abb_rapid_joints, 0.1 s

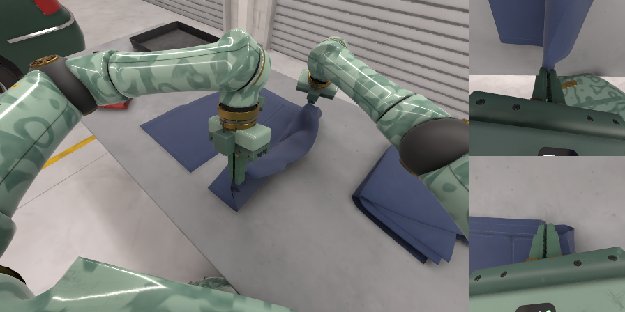R joints 87 7 -70 43 70 -88 78, 748 -143 869, 45 -14 -88, -27 -96 1, 3. L joints 94 24 -80 111 146 -118 96, 362 46 935, -35 -7 -93, -49 -84 24, 4. Torso joints 247. Base. Head 12 54. Camera 177 14 1271, 57 12 -81, 20 -98 0
T_ROB_R: MoveAbsJ [87.1,6.8,-69.5,43.4,70.0,-88.3,77.8], vmax, fine, tool0;
T_ROB_R: g_MoveTo 2.7;
T_ROB_L: MoveAbsJ [93.6,24.1,-80.1,111.4,145.8,-117.7,96.4], vmax, fine, tool0;
T_ROB_L: g_MoveTo 3.7;
Set_torso [247.0];
Set_base [0.0,0.0,0.0];
Set_head [11.6,54.4];

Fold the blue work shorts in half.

T_ROB_R: MoveAbsJ [87.8,5.7,-69.8,42.7,69.3,-88.0,78.4], vmax, fine, tool0;
T_ROB_R: g_MoveTo 0.0;
T_ROB_L: MoveAbsJ [92.9,29.1,-76.3,110.4,150.1,-120.3,92.2], vmax, fine, tool0;
T_ROB_L: g_MoveTo 0.0;
